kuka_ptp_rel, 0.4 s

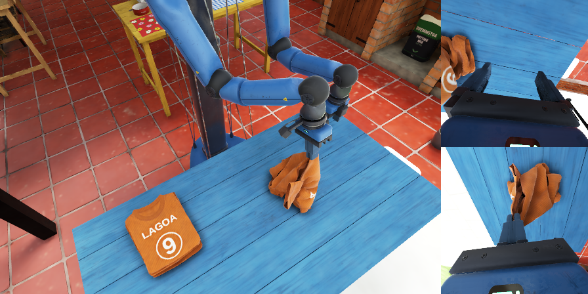R joints -21 29 86 -3 -102 -68, 606 -20 1034, 23 4 -97, -97 3 -22, 3. L joints -1 9 97 0 -105 1, 488 211 925, 0 0 -100, 0 100 0, 94. Torso joints 788. Base. Camera 863 -468 1676, -55 28 -79, 54 84 -7

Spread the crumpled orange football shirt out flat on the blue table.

R: PTP_REL {A1 -1.46, A2 -0.71, A3 8.52, A4 -3.64, A5 -2.41, A6 7.94}
R: GRIP(0.4)
